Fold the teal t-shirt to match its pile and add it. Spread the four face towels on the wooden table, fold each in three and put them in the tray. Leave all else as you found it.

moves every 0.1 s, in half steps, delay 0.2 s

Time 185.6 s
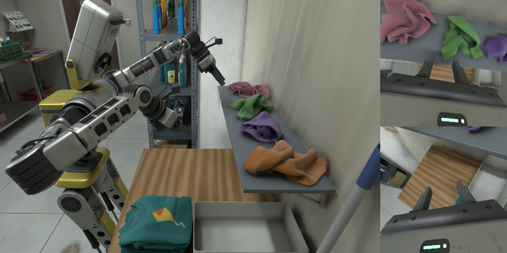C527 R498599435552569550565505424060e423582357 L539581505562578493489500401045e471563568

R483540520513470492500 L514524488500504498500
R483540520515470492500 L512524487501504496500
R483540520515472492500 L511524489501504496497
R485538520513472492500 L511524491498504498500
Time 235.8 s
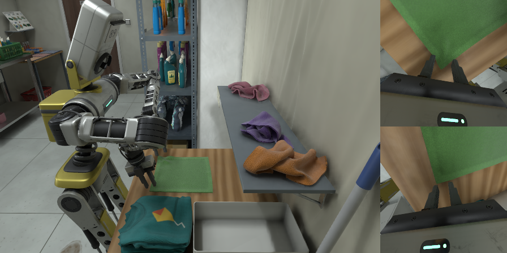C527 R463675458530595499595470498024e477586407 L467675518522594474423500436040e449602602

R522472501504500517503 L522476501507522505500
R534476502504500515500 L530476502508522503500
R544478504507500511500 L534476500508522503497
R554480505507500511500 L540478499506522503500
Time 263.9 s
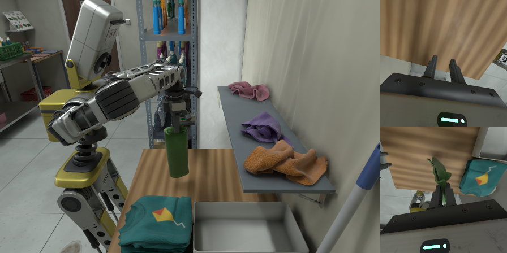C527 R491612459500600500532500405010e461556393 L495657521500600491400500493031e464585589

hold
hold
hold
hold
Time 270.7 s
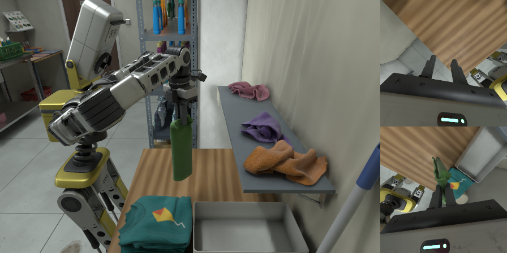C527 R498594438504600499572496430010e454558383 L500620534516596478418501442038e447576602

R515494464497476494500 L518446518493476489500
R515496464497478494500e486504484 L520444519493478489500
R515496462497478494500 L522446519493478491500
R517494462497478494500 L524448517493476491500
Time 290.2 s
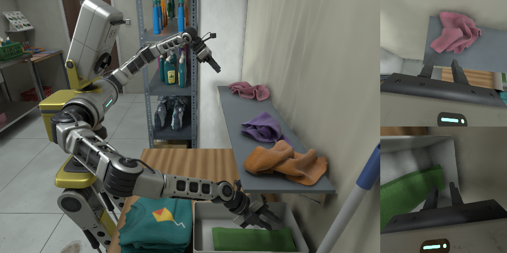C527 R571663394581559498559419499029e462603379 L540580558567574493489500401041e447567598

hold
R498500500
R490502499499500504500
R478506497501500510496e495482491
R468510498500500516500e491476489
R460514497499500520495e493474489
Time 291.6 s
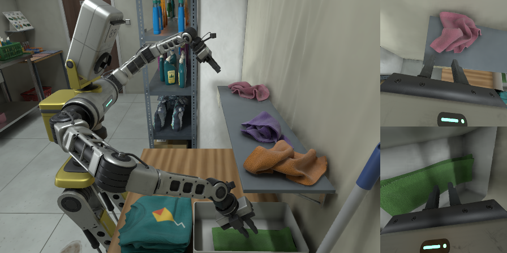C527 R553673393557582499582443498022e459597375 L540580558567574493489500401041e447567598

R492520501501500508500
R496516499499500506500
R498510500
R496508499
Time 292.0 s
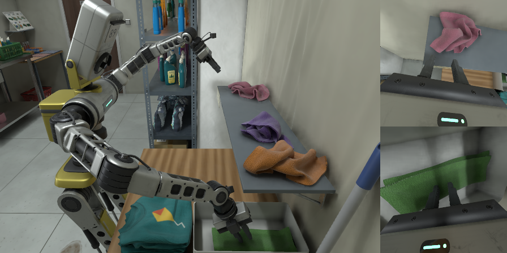C527 R549678393549587499587451498022e460599377 L540580558567574493489500401041e447567598

R494508499
R490508499
R486506498
R484506498
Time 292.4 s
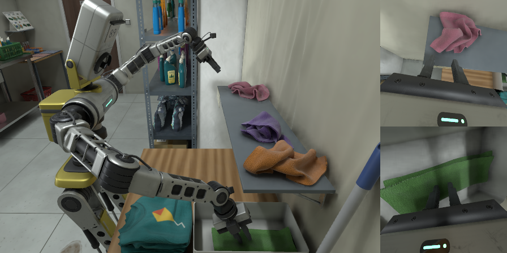C527 R549679393547588499588453498021e460599377 L540580558567574493489500401041e447567598

R484506500
R484506500
R482508498
R482508498
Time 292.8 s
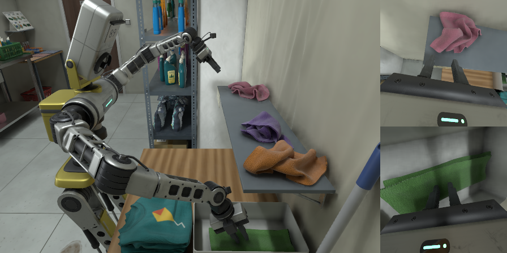C527 R546679393547588499588453499021e458598375 L540580558567574493489500401041e447567598

R484506498
R488508498
R492508499
hold
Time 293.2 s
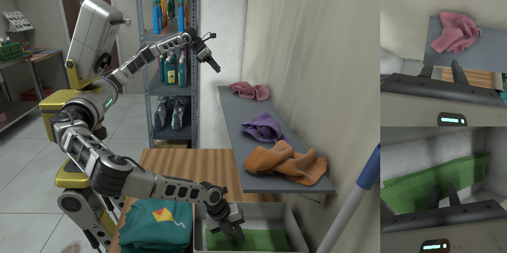C527 R543679393548588499588452498021e456598373 L540580558567574493489500401041e447567598

hold
hold
R498492502500500498500 L504500503500502500500
R499474504501500494500 L507500507500506500500
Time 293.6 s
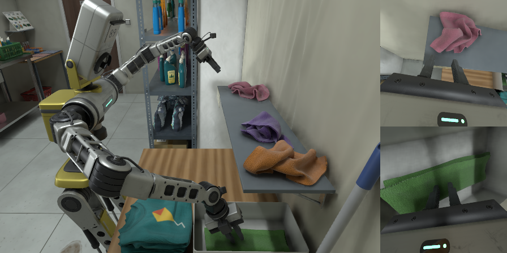C527 R543679393548588499588452498021e456598373 L540580558567574493489500401041e447567598

R503454504499500490500 L511500511500508500500
R503438506500500488503 L512500516498510498500
R491426507500500486500e469468476 L514502516498512498500e497506504
R477420503500500486505 L514502516500512498500e502508502
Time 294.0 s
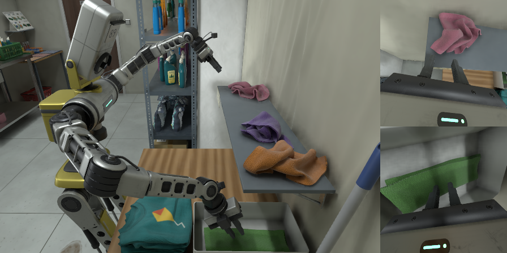C527 R543672394552585499585448499022e454596371 L542580559566574490485500401041e448567598

R465422504500500486500 L514502516500512498500
R459428507502500488503 L514504514498514500500
R461442509505498493500 L514504514498514500500
R462454509508494499500 L515504512500514498500
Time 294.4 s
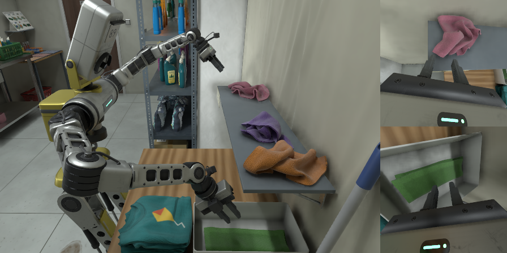C527 R537655395561579498579439499031e445589365 L545581563566573483476500403041e448569599

R464464511515492506500 L515506512500512498500
R466468516519490511505 L515506512500512498500
R469470520521488513500 L513506510500514498500
R469470524522488513500 L513508508498514498500
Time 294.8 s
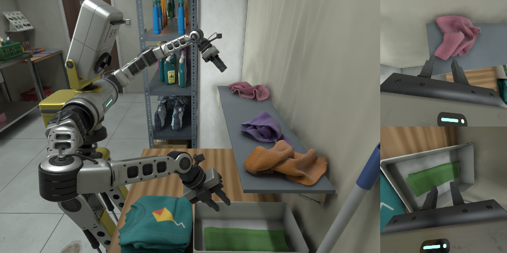C527 R530646397561579506579439497031e434588359 L548582566565573477467499406041e449571599

R468472526522488513500 L513508508498512500500
R468474528521486513504 L511508508500512500500
R470476530521486513500 L511508506500512498500
R470478530522488513500 L511508506500514498500
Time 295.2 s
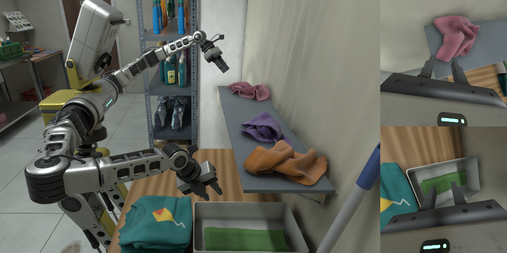C527 R523640402552582524585447495036e429588358 L550583568563572470458499409041e451572598

R470482532522488515500 L512508504498514498500
R472486533520488515504 L510508503498512498500
R472490533521488513500 L510510503500512500500
R470492532522488513503 L510510501500514500500
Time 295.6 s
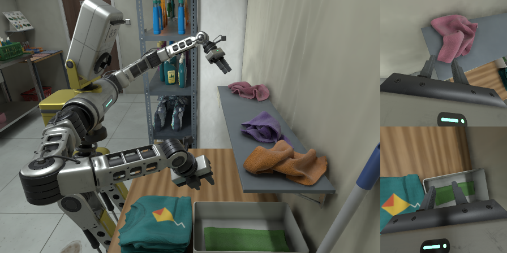C527 R515634410539581543591458496044e427588357 L553585569560571463448499415041e454574596

R468496532522490513500 L510510501500514498500
R469496534522492513500 L510512501500512498500
R469496538524494513500 L510510499498512498500
R469498538524496513504 L510510499498512498500
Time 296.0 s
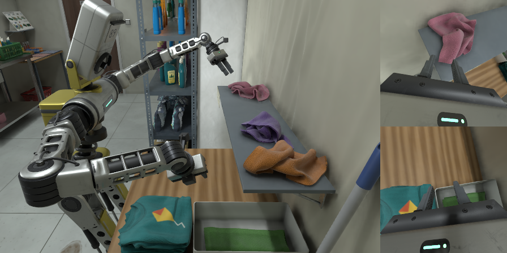C527 R509633417528576559594467497047e427589357 L555587569556570457439500420041e457575594

R471498539525496511500 L508510499500514500500
R470496542525496511500 L506510497500514500500
R472496545524496513500 L509512495498512498500
R472496547524496513504 L508514497498512498500
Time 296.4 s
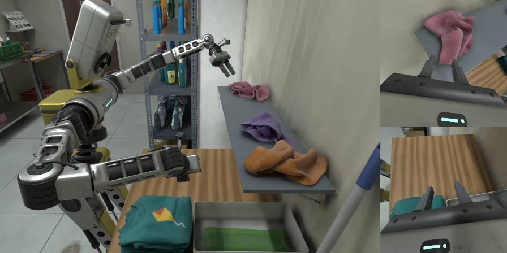C527 R502632425519566573597476496051e426590356 L557589569552570451432500427041e460576591

R471496549525496511500e506500501 L507516495498514498500e510504487
R471494549525496511500 L507518493498514500500e515504480
R471494549524496513500 L507518493500512500500e519506476
R473496551522494513504 L508520489500512500500
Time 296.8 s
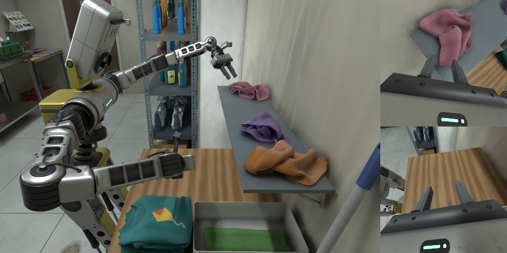C527 R496631436511553584599487495055e426591356 L559593568548568445425500434041e464577588

R475496549523496511500 L506518489498512498500
R478496544521496509500 L503518490498510498500
R481496534515498508500 L503514492498508500500
R486496526511498506500 L503510494500506500500
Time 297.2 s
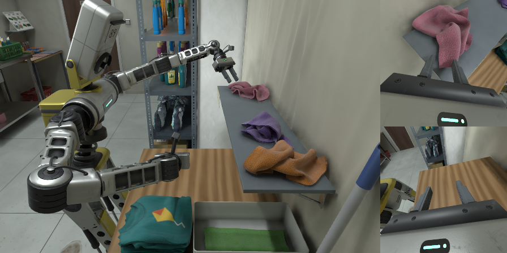C527 R490630447504538592600496497059e428594357 L560597566543567440419500441041e468578583

R494498515 L501504496500504500500
R499500504502500500500
R500500500
hold
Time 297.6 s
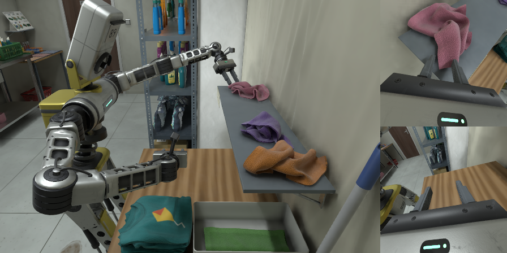C527 R488629451502532595600500498059e430595358 L560599565541567438417500444041e470579580

L500502500
L502508500
L504514503
L504516503
L502516500
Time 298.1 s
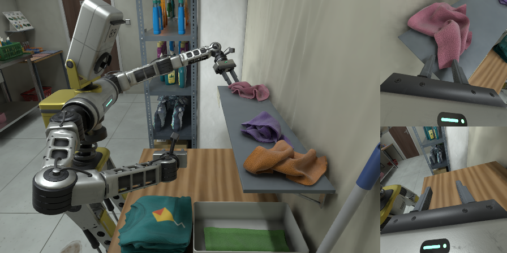C527 R488630451502531595600500498059e430595358 L560599565541567438417500444041e470580580

L500512500
L500508502
hold
R500500500
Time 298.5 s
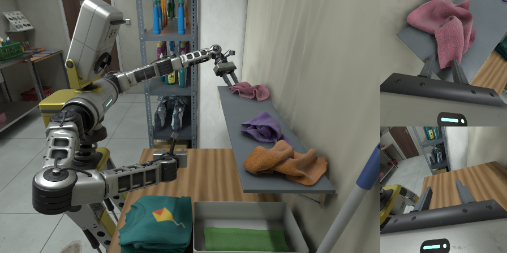C527 R488630451502531595600500498059e430595358 L561602565541567438417500444041e470581581

L500508502502500500496
hold
L502506502
hold
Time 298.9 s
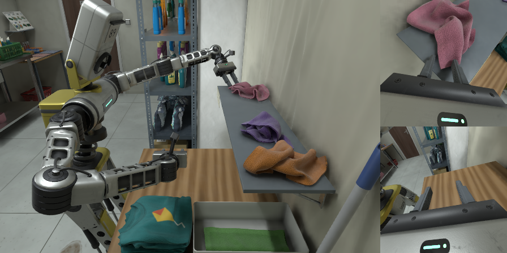C527 R488629451502531595600500498059e430595358 L561602565541566438417500444037e470581581

L502506502502500500495
hold
L502506502502500502494
hold
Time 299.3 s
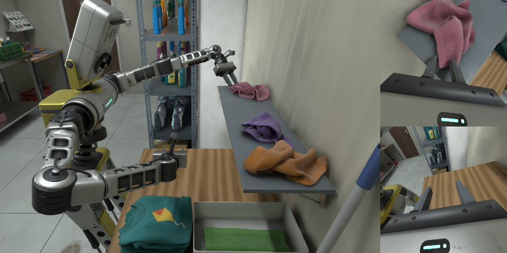C527 R488629451502531595600500498059e430595358 L561602565541566438417500445032e470581581

hold
hold
L502506502500500500495
hold
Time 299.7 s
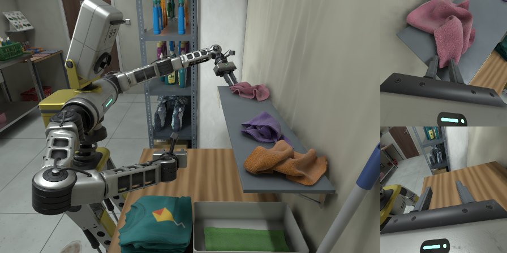C527 R488629451502531595600500498059e430595358 L561602565541567438417500445026e471581580

hold
L502506502502498500500
L502506502502498500495
hold
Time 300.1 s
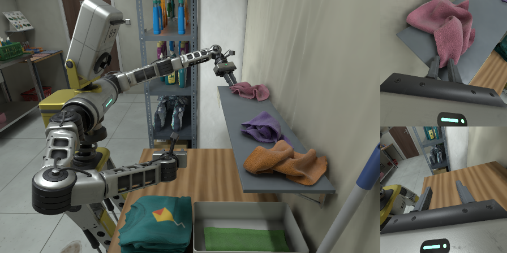C527 R488629451502531595600500498059e430595358 L561602565541566437417499445021e471581580

hold
hold
L500506502502500500492
L500506502502500500492
L502506502500500502495
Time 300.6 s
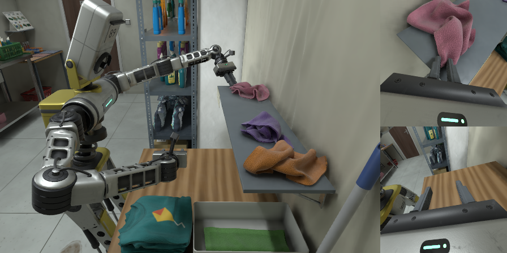C527 R488629451502531595600500498059e430595358 L561602565542566438417500444016e470581581

hold
L502506500502500500500
hold
L500506502
